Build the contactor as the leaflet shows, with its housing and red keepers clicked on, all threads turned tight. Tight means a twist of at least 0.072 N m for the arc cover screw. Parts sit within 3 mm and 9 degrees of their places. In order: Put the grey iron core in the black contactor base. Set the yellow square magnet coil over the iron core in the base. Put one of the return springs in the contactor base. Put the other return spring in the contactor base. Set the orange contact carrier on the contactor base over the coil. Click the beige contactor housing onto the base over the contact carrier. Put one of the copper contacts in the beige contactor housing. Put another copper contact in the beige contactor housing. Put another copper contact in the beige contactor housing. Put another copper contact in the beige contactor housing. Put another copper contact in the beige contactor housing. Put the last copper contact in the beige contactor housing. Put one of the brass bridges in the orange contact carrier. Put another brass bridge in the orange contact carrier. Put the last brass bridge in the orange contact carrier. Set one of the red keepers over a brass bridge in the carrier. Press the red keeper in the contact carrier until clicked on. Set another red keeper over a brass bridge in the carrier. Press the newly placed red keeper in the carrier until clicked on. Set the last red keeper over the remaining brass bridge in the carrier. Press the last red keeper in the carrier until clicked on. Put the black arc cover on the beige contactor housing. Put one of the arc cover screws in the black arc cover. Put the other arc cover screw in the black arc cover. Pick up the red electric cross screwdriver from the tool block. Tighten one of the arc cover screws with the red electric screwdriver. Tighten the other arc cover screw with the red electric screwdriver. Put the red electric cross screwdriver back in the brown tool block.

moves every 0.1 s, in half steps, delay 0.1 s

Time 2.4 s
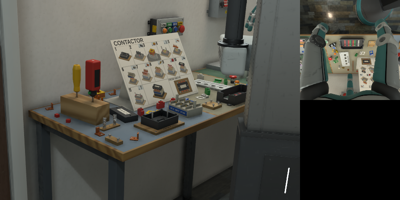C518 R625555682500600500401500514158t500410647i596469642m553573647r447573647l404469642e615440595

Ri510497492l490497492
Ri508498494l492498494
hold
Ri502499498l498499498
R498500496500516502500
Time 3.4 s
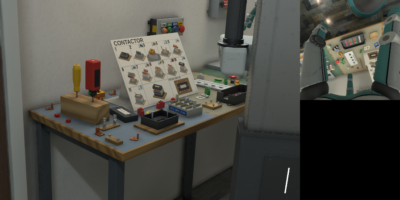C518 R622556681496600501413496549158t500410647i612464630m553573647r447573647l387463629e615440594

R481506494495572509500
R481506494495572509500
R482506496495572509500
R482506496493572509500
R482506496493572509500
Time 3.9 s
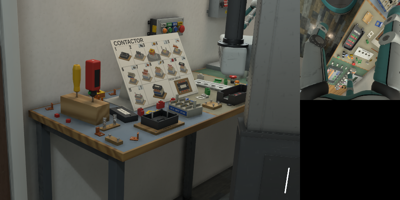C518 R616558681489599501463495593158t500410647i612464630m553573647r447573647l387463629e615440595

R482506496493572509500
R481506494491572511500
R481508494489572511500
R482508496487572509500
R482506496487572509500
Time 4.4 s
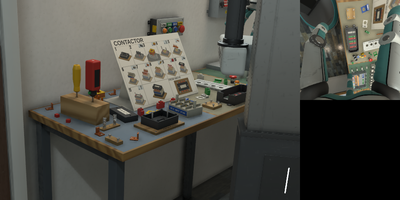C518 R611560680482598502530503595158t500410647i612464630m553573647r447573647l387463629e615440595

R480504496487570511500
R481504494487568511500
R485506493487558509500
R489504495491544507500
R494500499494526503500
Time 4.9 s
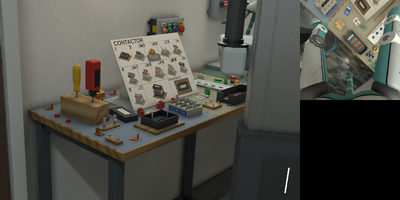C518 R605562679475597503580518558158t500410647i612464630m553573647r447573647l387463629e615441596

hold
R502498498
hold
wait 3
R504496496
hold
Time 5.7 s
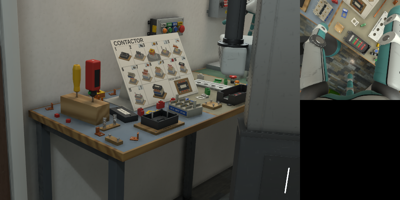C518 R604563679475597504585521548158t500410647i612464630m553573647r447573647l387463629e614441596

R504498496
hold
hold
B500500501
B501498507
B503496517
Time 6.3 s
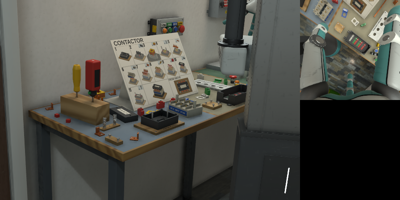C518 R604563679475597504585521548158t500410647i612464630m553573647r447573647l387463629e614440596

B505493528
B506491537
R502498498 B508489546
B509487554
B511485562
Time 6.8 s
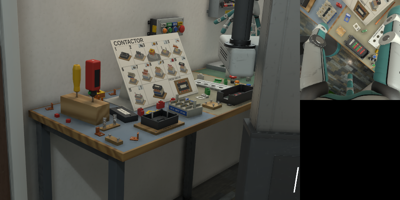C518 R594562680474597501579521557158t500410647i612464630m553573647r447573647l387463629e614440598

B512484568
B513483573
B513482577
B513481579
B514481581
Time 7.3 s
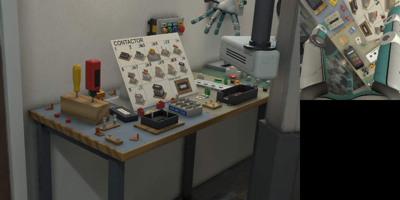C518 R572562677475597494562521576158t500410647i612464630m553573647r447573647l387463629e612440603

B514481581
B514481579
B513482576
B513483572
B512484567
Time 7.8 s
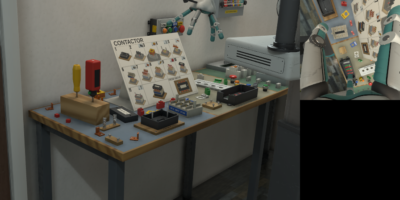C518 R548562667478597487537521591158t500410647i612464630m553573647r447573647l387463629e608440608

B510486560
B509488553
B507490545
B506491536
B504493526
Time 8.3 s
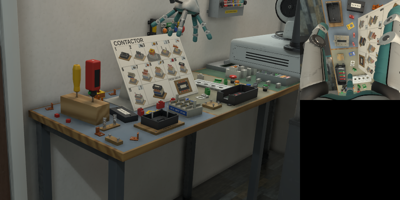C518 R533562656481597483516521596158t500410647i612464630m553573647r447573647l387463629e605440611

B503496515
hold
hold
hold
hold
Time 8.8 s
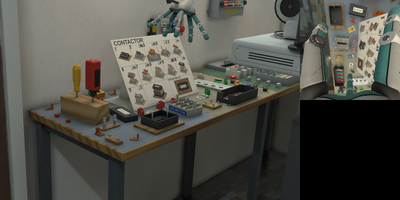C518 R530562653482597482511521597158t500410647i612464630m553573647r447573647l387463629e604440612

hold
R480498476
R455498450
R433498430
R422498419
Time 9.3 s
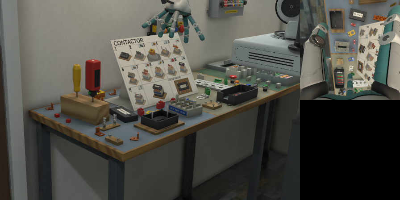C518 R523562646482597482512520597158t500410647i612464630m553573647r447573647l387463629e602441611

R419498411
R417498412
R417498414
R417498414
R417498414
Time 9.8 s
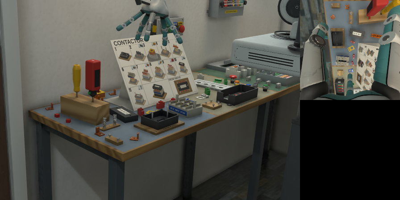C518 R500562622483597482512520597158t500410647i612464630m553573647r447573647l387463629e592443607

R417498412
R419498411498502502500
R422498417
R435498432
R455498450
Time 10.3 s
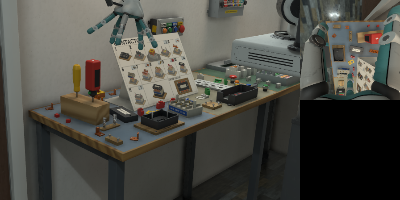C518 R478563599482597482512520597158t500410647i612464630m553573647r447573647l387463629e578449601

R479498474
R495496492
hold
hold
hold
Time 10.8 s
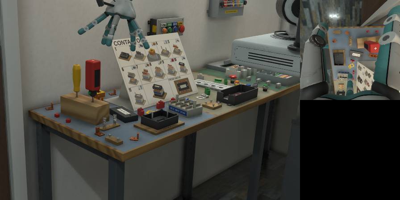C518 R473562594482597482512521597158t500410647i612464630m553573647r447573647l387463629e574452599

R488498519
R470498539
R451498557
R440498568
R437498572
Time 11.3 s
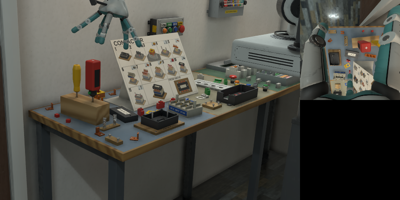C518 R465562603482597481512521597158t500410647i612464630m553573647r447573647l387463629e569456602

R437498572
R439498572
R442498568
R455498555
R470496539
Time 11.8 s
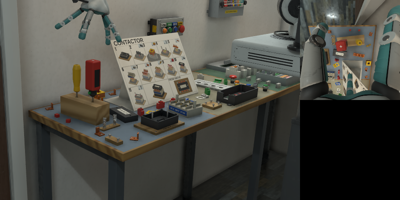C518 R447563622482597481512521597158t500410647i612464630m553573647r447573647l387463629e555471611

R486496517
R498496504
hold
hold
hold
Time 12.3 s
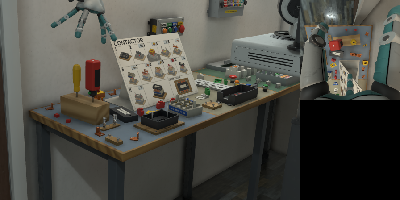C518 R444562626482597481512521597158t500410647i612464630m553573647r447573647l387463629e552476614

R519498528
R538498557
R554496583
R563496594
R566498600
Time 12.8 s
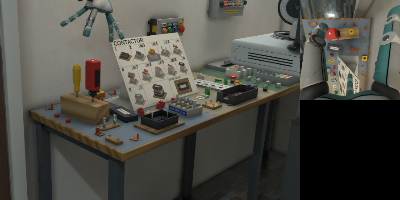C518 R452562639482597481512521597158t500410647i612464630m553573647r447573647l387463629e556473618

R564498600
R564498600
R566498602
R566498602
R566498600
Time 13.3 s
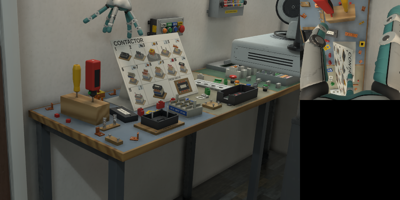C518 R469563667481596481512521597158t500410647i612464630m553573647r447573647l387463629e564469629

R566498600
R566500600
R566500600
R562498597
R552496579
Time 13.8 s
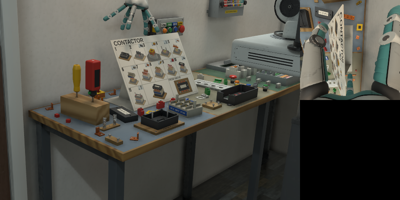C518 R486563694482596481512521597158t500410647i612464630m553573647r447573647l387463629e570470641

R540498556
R521498530
R509498509
hold
hold
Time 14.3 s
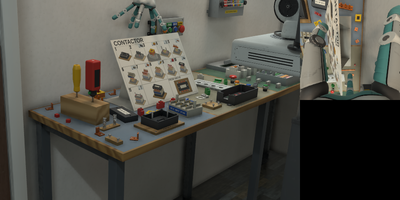C518 R493563705482597481512521597158t500410647i612464630m553573647r447573647l387463629e573473647

hold
hold
R532490503t500502500m499499500r501499500
R565482510t500505500m497496500r503496500
R596472515t500508500m495493500r505493500
R612472515t500510500m494492500r506492500
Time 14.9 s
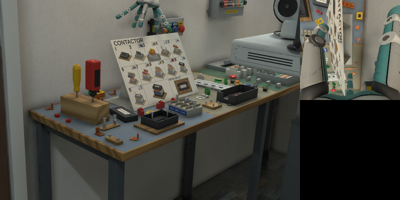C518 R501560706482597482512521597156t500414647i612464630m550570647r450570647l387463629e580466645

R616474517t500510500m494492500r506492500
R616478517t500508500m494492500r506492500
R618482517t500505500m494492500r506492500
R618488517t500505500m494491500r506491500
R618496517t500506500m494491500r506491500
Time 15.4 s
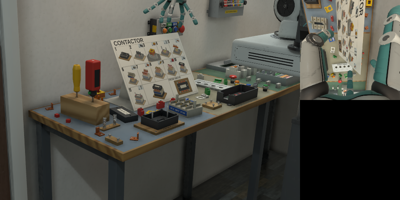C518 R529555710481596482512521597128t500427647i612464630m542558647r458558647l387463629e593456642

R618504517t500507500m494491500r506491500
R618512517t500508500m493491500r507491500
R618516517500498498500t500508500m493491500r507491500
R616518517t500508500m493491500r507491500
R616518517t500508500m493491500r507491500
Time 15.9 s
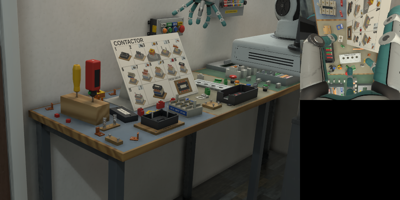C518 R561557715481596481512521597098t500438647i612464630m532544647r468544647l387463629e606452641

R616518517t500508500m493491500r507491500
R610518515t500509500m493490500r507490500
R592514511t500510500m493490500r507490500
R567510508t500511500m493490500r507490500
R536504503t500511499m493491499r507491499
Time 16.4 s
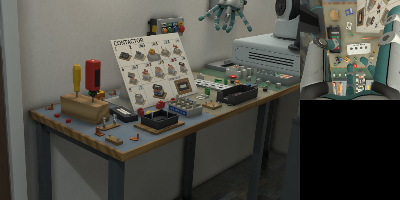C518 R590562720481596481511521597066t500452647i612464630m522530647r478530647l387463629e616451644

Rt500511499m496495499r504495499
Rt500511500m497495500r503495500
Rt500511500m497496500r503496500
Rt500511500
Rt500505498i501500499m496495498r504495498l501500501
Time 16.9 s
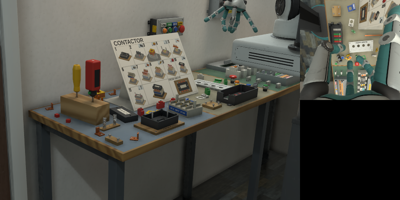C518 R594563720482597481512521597038t500470647i612464630m515521647r485521647l387463629e617452644

R500498496t500515492i499501501m490486492r510486492l504502504
Rt500502500i501500498m501500500r499500500l499500500
Rt500504499i501499499m498497499r502497499l501500501
R500498498t500511494i499500500m495493495r505493495l503501502
Rt500497502i504499496m503505502r497505502l499500499
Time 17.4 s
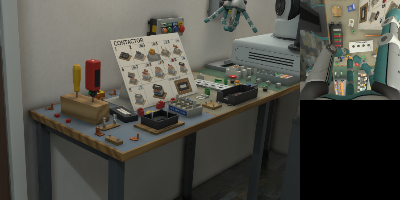C518 R594563720482597481512521597020t500480644i609465633m510514644r490514644l388464630e617451644

Rt500492505l496499497
Rl497499498 B503498500
Rl497499497 B513492500
B524485500
B532481501
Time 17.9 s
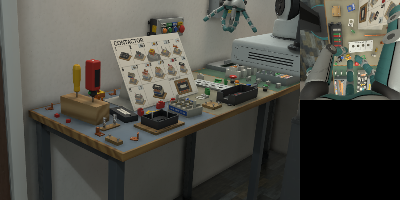C518 R594562721482597482512521597029t500477646i613464629m513518646r487518646l388464630e616451647

Rl498499498 B532481501
B524485500
B511493500
hold
hold
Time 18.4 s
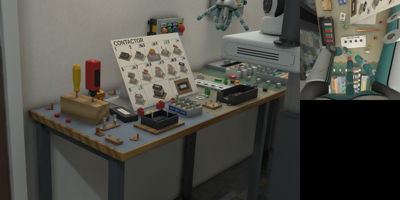C518 R589564739482597481511522597030t500477647i613464629m513519646r487519646l387463629e612451662

hold
hold
hold
hold
hold
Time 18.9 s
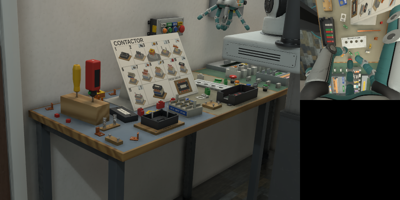C518 R589563737482597481511521597030t500477647i613464629m513519646r487519646l387463629e612452661

hold
R526502501
R553508507
R579514510
R594516513
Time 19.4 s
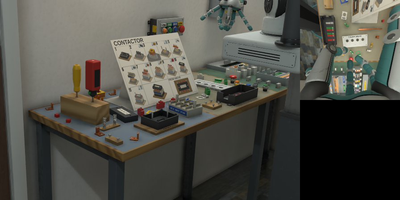C518 R595564738482597481511521597030t500477647i613464629m513519646r487519646l387463629e614452662

R602516514
R602516512
R600518512
R594516513
R575512509
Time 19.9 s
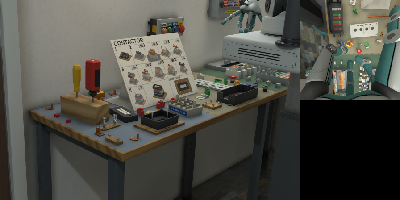C518 R621569742482596481511521597030t500477647i613464629m513519646r487519646l387463629e624455667

R555508505
R528504501
hold
hold
hold
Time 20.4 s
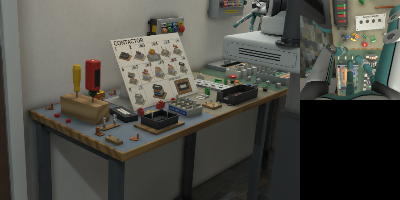C518 R633571744482597481511521597030t500477647i613464629m513519646r487519646l387463629e629458670

hold
R499514490499516494500t500501500m500499501r500499501
R498534480499534490500t500504498i499500501m499498499r501498499l501500501
R497550474497550486500t500501500i500499500m500499500r500499500l501500500
R497558470496562484500
